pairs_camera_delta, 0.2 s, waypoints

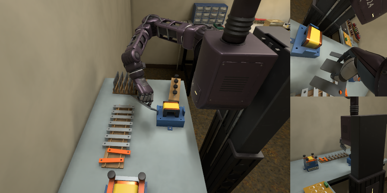R -5 27 731, -15 83 53, 74 45 -50, 23, tips 12 15 104, 13 62 106, 5 38 53, -9 36 47, -18 35 43. Base. Camera 662, 1 -75 -66

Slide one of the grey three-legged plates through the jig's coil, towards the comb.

position x=+36 y=+20 z=-14 rotation rx=+11.0 ry=-2.8 rz=-13.3 grip=-15 thumb thumb_x=+1 thumb_y=+16 thumb_z=-3 index index_x=+1 index_y=-15 index_z=-3 middle middle_x=+0 middle_y=-1 middle_z=+1 ring ring_x=+0 ring_y=+0 ring_z=+0 little little_x=+0 little_y=+0 little_z=+0 | base forward=+0 left=+0 turn_left=+0.0
